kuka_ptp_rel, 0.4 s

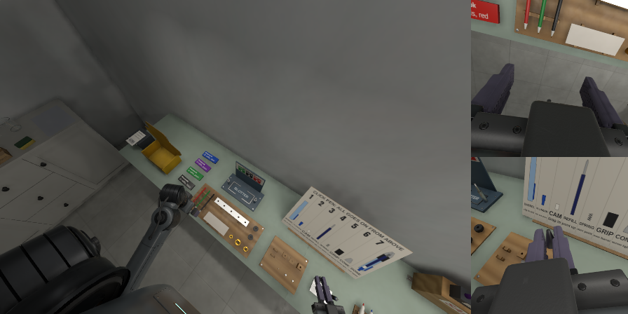R joints 11 70 -99 105 56 2 44, 308 -304 186, 83 40 -40, 46 -88 9, 13. L joints -32 -4 10 132 15 -99 -25, 234 314 211, 0 0 -100, 0 -100 0, 94. Torso joints 693. Base. Camera 216 37 969, 42 28 -86, 55 -84 0

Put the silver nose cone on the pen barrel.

R: PTP_REL {A1 -13.65, A2 -11.91, A3 11.34, A4 -30.77, A5 24.37, A6 22.19, A7 25.55}
R: GRIP(9.6)
L: PTP_REL {A1 -0.05, A2 -0.06, A3 0.04, A4 -0.08, A5 0.01, A6 0.12, A7 -0.08}
